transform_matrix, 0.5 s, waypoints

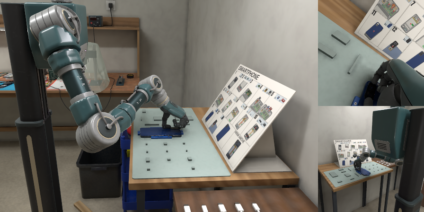R 464 -16 859, 0 6 -100, 100 0 0, 18, tips 17 23 106, 17 69 108, 6 43 74, -10 40 66, -21 39 60. Base. Camera 308 -979 1306, 9 94 -33, 100 -8 2
matrix: 0.005 1.000 0.004 0.464 0.998 -0.005 0.058 -0.016 0.058 0.004 -0.998 0.859; gripper: 0.018; thumb: 0.017 0.023 0.106; index: 0.017 0.069 0.108; middle: 0.006 0.043 0.074; ring: -0.010 0.040 0.066; little: -0.021 0.039 0.060
base: 0.000 0.000 0.000

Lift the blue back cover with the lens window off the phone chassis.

matrix: 0.005 1.000 0.005 0.464 0.998 -0.005 0.058 -0.017 0.058 0.004 -0.998 0.859; gripper: 0.002; thumb: 0.017 0.030 0.104; index: 0.018 0.060 0.105; middle: 0.006 0.043 0.069; ring: -0.010 0.040 0.061; little: -0.020 0.040 0.055
